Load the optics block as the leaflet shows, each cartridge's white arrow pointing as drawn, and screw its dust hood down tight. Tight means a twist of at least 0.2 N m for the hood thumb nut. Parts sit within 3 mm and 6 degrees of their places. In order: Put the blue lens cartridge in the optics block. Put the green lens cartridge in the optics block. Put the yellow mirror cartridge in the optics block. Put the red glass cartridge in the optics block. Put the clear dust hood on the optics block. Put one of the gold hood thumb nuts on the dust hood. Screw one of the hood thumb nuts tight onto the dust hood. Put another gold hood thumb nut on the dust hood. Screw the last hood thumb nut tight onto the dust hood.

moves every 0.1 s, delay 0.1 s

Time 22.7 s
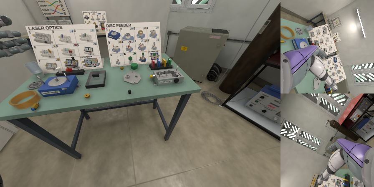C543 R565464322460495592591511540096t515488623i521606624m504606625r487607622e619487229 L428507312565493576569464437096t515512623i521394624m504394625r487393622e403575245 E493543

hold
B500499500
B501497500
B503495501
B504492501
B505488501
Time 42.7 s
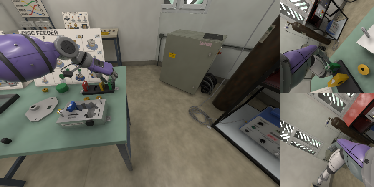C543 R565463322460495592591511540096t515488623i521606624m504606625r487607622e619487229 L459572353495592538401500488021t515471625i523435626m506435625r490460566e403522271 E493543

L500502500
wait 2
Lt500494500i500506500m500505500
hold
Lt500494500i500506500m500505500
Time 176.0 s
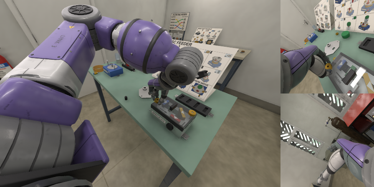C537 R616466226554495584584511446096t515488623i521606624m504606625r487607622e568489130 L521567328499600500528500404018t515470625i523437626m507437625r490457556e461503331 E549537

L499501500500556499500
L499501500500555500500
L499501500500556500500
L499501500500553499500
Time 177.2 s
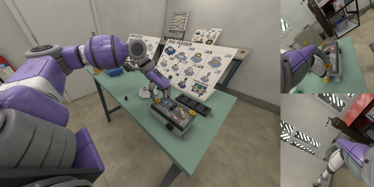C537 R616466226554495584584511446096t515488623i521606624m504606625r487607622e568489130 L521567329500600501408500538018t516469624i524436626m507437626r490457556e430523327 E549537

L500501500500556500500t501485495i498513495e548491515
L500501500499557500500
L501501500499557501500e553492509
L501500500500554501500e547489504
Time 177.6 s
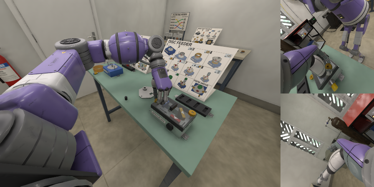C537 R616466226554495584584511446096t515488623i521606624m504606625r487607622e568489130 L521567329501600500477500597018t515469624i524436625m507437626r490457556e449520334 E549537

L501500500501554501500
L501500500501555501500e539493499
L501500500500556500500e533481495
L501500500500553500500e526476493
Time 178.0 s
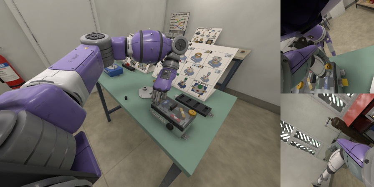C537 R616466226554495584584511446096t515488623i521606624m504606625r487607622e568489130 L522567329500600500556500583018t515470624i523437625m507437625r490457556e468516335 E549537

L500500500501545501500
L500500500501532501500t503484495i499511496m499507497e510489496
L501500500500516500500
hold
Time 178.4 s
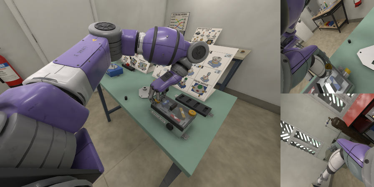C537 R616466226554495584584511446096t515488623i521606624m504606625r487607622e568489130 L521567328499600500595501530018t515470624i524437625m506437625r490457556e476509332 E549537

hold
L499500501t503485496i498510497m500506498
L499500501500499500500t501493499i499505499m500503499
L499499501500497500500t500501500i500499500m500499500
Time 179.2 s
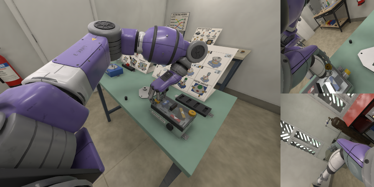C537 R616466226554495584584511446096t515488623i521606624m504606625r487607622e568489130 L521567329500600500590500544023t515472625i524435625m506435625r490457556e475509333 E549537

L500500500500450500500t500506500i500495500m500494500r500502504e478504503
L499500500500446500500t500505500r500503506
L499500500500444500500t500503500i499498500r500503507e461504501
L500500500500445499500r500501506
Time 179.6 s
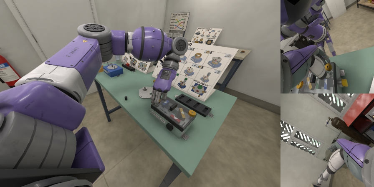C537 R616466226554495584584511446096t515488623i521606624m504606625r487607622e568489130 L521567329499600500536500593033t515477625i524430625m506429625r490460561e467511334 E549537

L500499500500446499500
L499500500500446499500
L499500500500445499500e449521491
L500500500500445499500r500500501
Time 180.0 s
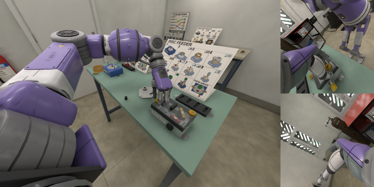C537 R616466226554495584584511446096t515488623i521606624m504606625r487607622e568489130 L521567329499600501455499590034t515478625i524430625m506429625r490460565e447515332 E549537

L500500500500445499500t500499500
L500499499500448499500
L500499499500449499500
L500500499501451499500
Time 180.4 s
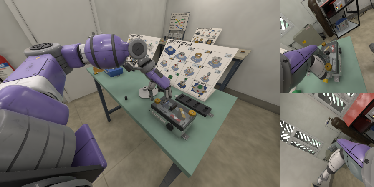C537 R616466226554495584584511446096t515488623i521606624m504606625r487607622e568489130 L521567329499600500404499529033t515477625i523430625m506429625r490460566e429523326 E549537

L500499499501452499500
L500499499500451500500
L500500500500451500500
L501500500501449500500
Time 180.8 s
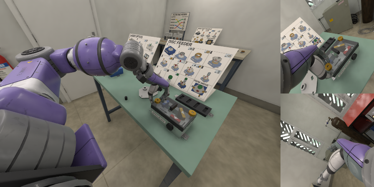C537 R616466226554495584584511446096t515488623i521606624m504606625r487607622e568489130 L521567328499600499410499457033t515477625i523430625m506429625r490460566e424525323 E549537

L501500499500447500500
L501500500500446500500
L501500500501446501500
L501500500501445501500e562476512
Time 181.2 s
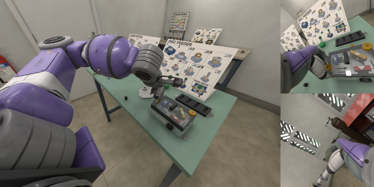C537 R616466226554495584584511446096t515488623i521606624m504606625r487607622e568489130 L521567329501600499468499405033t515477625i523430625m506429625r490460566e438519330 E549537

L500500499500445501500e559477505
L500500499500445502500e553477500
L500501499500445502500e547473494
L500500500500447502500e539474491
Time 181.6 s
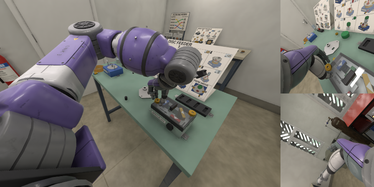C537 R616466226554495584584511446096t515488623i521606624m504606625r487607622e568489130 L521567328501600500547499412033t515477625i523430625m506429625r490460566e462509333 E549537

L500499500500456501500
L500499500500469501500e517491495
L499500500500485501500
hold
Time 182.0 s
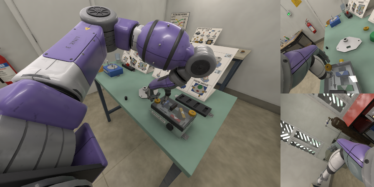C537 R616466226554495584584511446096t515488623i521606624m504606625r487607622e568489130 L521567329500600500588500452033t515477625i523430625m506429625r490460566e474502330 E549537

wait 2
Lt500494500i500503500m501505500
L501500499500501499500i500504500
L501500499500502499500t500494500m500505500
L500500500500502500500t500495500i500504501m500505500
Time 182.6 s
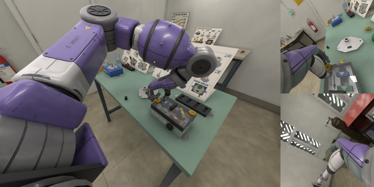C537 R616466226554495584584511446096t515488623i521606624m504606625r487607622e568489130 L521567328500600500588500453026t515473625i524432625m507432625r490460566e474501330 E549537

L500500500499503500500t500500499i500504501m500505500
L500500500499504500500i500505500m500503500
L500500500500506500500t500495499i500503499m500502499
L500500500501509500500t501488498i499505498m500505498r500500498
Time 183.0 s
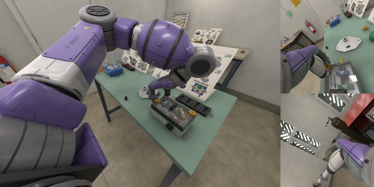C537 R616466226554495584584511446096t515488623i521606624m504606625r487607622e568489130 L521567328500600499586499449022t515472624i524436626m507436626r490460566e474502330 E549537

L500500500500518500500t501484496i499506498m500506497r500500497
L500500500500529500500
L500501501500541500500t500487496r500500497e477500501
L500501501500550499500t500487496i499507498m499507497r500500497
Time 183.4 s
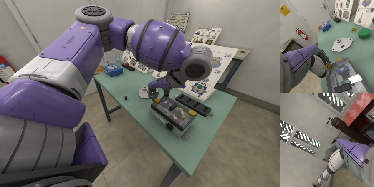C537 R616466226554495584584511446096t515488623i521606624m504606625r487607622e568489130 L521567328500600500568500427019t516469624i524436626m507436625r490460564e470502331 E549537

L500500500500553499500t501484496i499507498e454516503
L500500500500553500500t501483495i499508498m500508497r500500497e446532504
L500501500500553500500t501482494i499508497e443541499
L500500500500555499500r500499497
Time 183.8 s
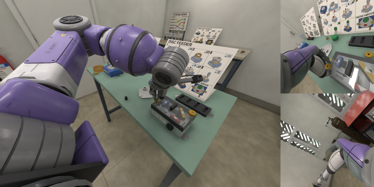C537 R616466226554495584584511446096t515488623i521606624m504606625r487607622e568489130 L522567328500600499498499400018t515469624i524437625m506437625r490460560e452509332 E549537

L500500501500554499500
L500500501501554499500
L500500500501552499500r500499499
L500500500500549500500
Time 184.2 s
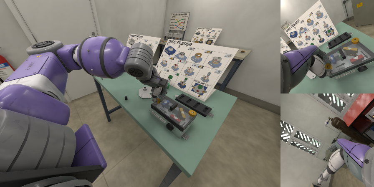C537 R616466226554495584584511446096t515488623i521606624m504606625r487607622e568489130 L521567328500600500426500433018t515469624i524437625m507437625r490459557e428522326 E549537

L501500500500547500500
L501500500500548499500r500499499
L500500500500548499500
L501500500500550500500
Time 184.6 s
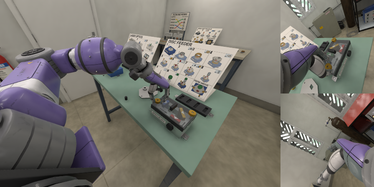C537 R616466226554495584584511446096t515488623i521606624m504606625r487607622e568489130 L521567328500600500400500491018t515469624i524437625m507437625r490458557e424526323 E549537

L501500500500552501500
L501500500500554500500e539487516
L501500499500554500500
L501500499500555501500
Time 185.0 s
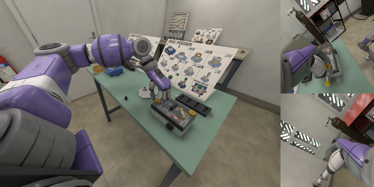C537 R616466226554495584584511446096t515488623i521606624m504606625r487607622e568489130 L521567329501600500428500569018t516469624i524437625m507437625r490457556e435522329 E549537

L501500499500555501500
L500500499501556501500e551492508
L500500499501555501500e547490504
L500500499501554501500e542491501
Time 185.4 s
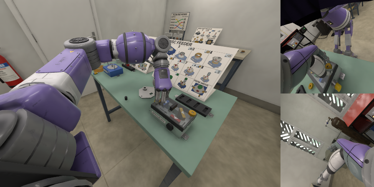C537 R616466226554495584584511446096t515488623i521606624m504606625r487607622e568489130 L521567329501600500491501600018t516469624i524437625m507437625r490457556e455519334 E549537

L500500499501555501500e538492499
L500500499501555501500e531481495
L500500499502551501500e525479494
L499500499502542501500e518479493
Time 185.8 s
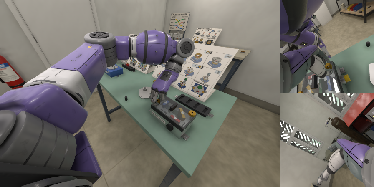C537 R616466226554495584584511446096t515488623i521606624m504606625r487607622e568489130 L522568328502600499574499567018t517469624i524436625m507437625r490457556e471514334 E549537

L499500500501532502500
L499500500501516501500
hold
Lt498483495i498509498r500499500
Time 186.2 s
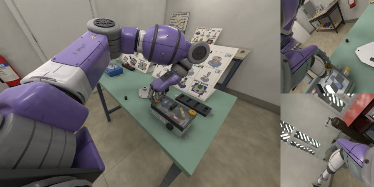C537 R616465226554495584584511446096t515488623i521606624m504606625r487607622e568489130 L522567328501600499596499527018t517469624i524436625m507437625r490457556e475508332 E549537

hold
L499500500501500501500t499489497i499505499m500505498
L500499500t500498500i500501500m500501500r500501500
L500499500500499500500t501500500i500499500m500499500
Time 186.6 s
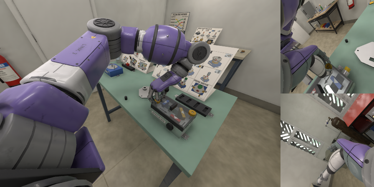C537 R616465226554495584584511446096t515488623i521606624m504606625r487607622e568489130 L521567328501600500596499526018t516470624i524437625m507437625r490456556e476508332 E549537

L500500500500497500500t501501500i500498500m500498500
L500500500500492500500t500501499i500498499m500498499e498498500
L500500500500481500500t500502500i500497500m500497500
L499500501500467500500t499506500i500494500m500495500r500501503e491500501
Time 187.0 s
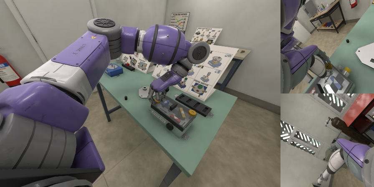C537 R616466226554495584584511446096t515488623i521606624m504606625r487607622e568489130 L522567328500600500595500532023t517472625i524434625m507435625r490458556e476508332 E549537

L499500501500456500500t499505500i500495500r500501505
L500499500500448500500i500498500m500497500r500502507
L500500500499445500500t499501500r500501506e469506503
L500501500499445500500r500501505
